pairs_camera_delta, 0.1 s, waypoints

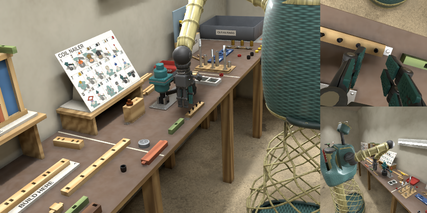R 122 -22 1859, 9 91 41, -50 40 -77, 42. Base. Camera 845, -9 -90 -42

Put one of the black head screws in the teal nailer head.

position x=+1 y=+19 z=+10 rotation rx=+0.1 ry=+0.1 rz=+0.0 grip=-22 | base forward=+0 left=+0 turn_left=-0.1
